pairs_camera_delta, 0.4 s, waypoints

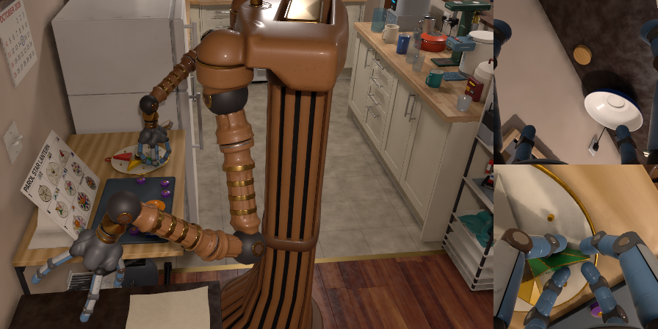R -416 -18 2155, 0 84 54, 10 53 -84, 36, tips 0 -30 180, 23 -2 177, -1 25 178, -31 6 179. L -448 310 1256, -53 73 43, 76 20 61, 195, tips 0 110 179, 110 0 179, 0 -110 179, -110 0 179. Base. Camera 1192, 0 -84 -55

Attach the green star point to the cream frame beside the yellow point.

R: position x=+0 y=-14 z=-9 grip=+30 thumb thumb_x=+0 thumb_y=-13 thumb_z=-1 index index_x=+20 index_y=+2 index_z=+1 middle middle_x=+1 middle_y=+17 middle_z=+1 ring ring_x=-16 ring_y=-7 ring_z=-1 | L: position x=+0 y=+0 z=+0 ring ring_x=+0 ring_y=+0 ring_z=+0 | base forward=+0 left=+0 turn_left=+0.0
